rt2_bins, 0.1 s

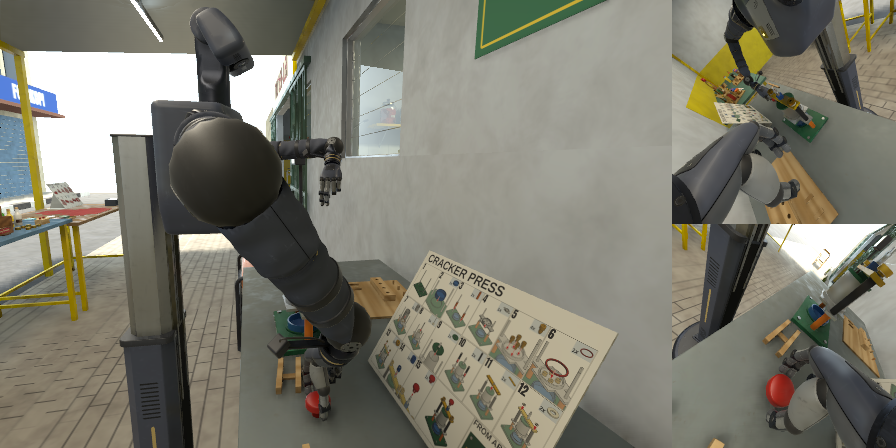R 247 -299 31, 0 0 -100, -13 99 0, 56, tips 15 11 124, 24 83 126, 6 83 125, -10 40 66, -21 39 60. L 370 336 332, 0 0 -100, 30 95 0, 41, tips 15 -19 124, 24 -75 125, 7 -75 125, -10 -40 66, -21 -39 60. Base. Camera 162 -871 466, 20 97 -17, 98 -20 1

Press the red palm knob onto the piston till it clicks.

0 128 128 128 128 128 128 127 128 129 128 128 127 128 128 126 128 128 128 128 128 128 128 128 128 128 128 128 128 147 128 128 128 128 128 128 128 128 128 128 128 128 128 128 128 128 128 128
